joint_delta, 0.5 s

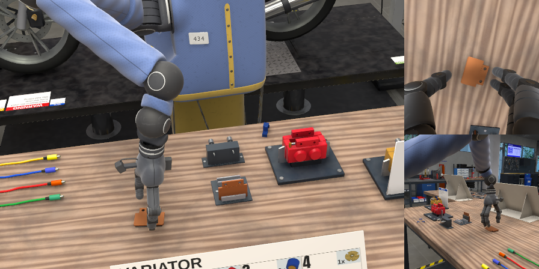R joints 129 29 -135 95 -72 27 -37, 819 -295 53, -1 -15 -99, -100 -6 2, 87, tips 0 -56 177, 15 54 178, -15 54 179. Torso joints 648. Camera 1875 -271 1034, -80 9 -59, 16 99 -6

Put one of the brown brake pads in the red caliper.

R539403440606493323344501t500500500i500500500m500500500
